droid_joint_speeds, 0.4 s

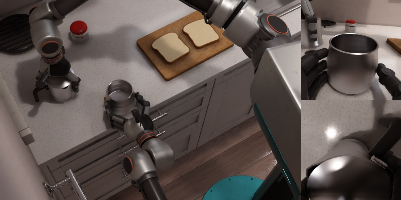R joints -67 132 36 68 -59 65 -139, 624 -458 46, 0 0 -100, 81 -58 0, 78, tips 0 -51 145, 23 39 147, 0 45 147, -23 41 147. L joints 58 -2 -87 80 -144 9 -68, 447 -336 37, 20 -96 -17, -98 -20 0, 82, tips 0 52 146, 23 -45 147, 0 -47 147, -23 -46 147. Torso joints 716. Base. Camera 569 312 1162, -16 -49 -86, -96 28 2

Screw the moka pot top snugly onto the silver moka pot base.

[0.06, -0.01, -0.01, 0.02, 0.00, 0.04, 0.01, 0.51, 0.000, 0.014, -0.004, 0.000, -0.013, -0.003, 0.000, -0.012, -0.002, 0.000, -0.014, -0.003, -0.01, 0.00, 0.01, 0.01, 0.00, 0.01, 0.00, 0.49, 0.000, -0.005, -0.003, 0.000, 0.003, -0.002, 0.000, 0.002, -0.002, 0.000, 0.002, -0.002, 0.000, 0.000, 0.000, 0.000]
